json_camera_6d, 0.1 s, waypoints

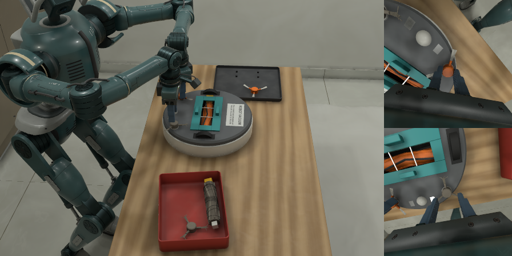R -64 -48 1534, 3 79 61, -9 61 -79, 46. L -42 -129 1690, 3 78 62, -41 -56 72, 26. Base. Camera 1036, -3 -79 -62
{"right": {"position": [-0.064, -0.048, 1.534], "rotation": [0.996, 0.034, -0.086, -0.089, 0.612, -0.786], "gripper": 0.046}, "left": {"position": [-0.042, -0.129, 1.690], "rotation": [-0.913, 0.273, -0.304, -0.408, -0.558, 0.723], "gripper": 0.026}, "base": [0.000, 0.000, 0.000]}

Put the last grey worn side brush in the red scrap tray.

{"right": {"position": [-0.061, -0.032, 1.548], "rotation": [0.994, 0.040, -0.101, -0.104, 0.610, -0.785], "gripper": 0.046}, "left": {"position": [-0.042, -0.124, 1.694], "rotation": [-0.913, 0.274, -0.304, -0.408, -0.560, 0.721], "gripper": 0.000}, "base": [0.000, 0.000, 0.000]}
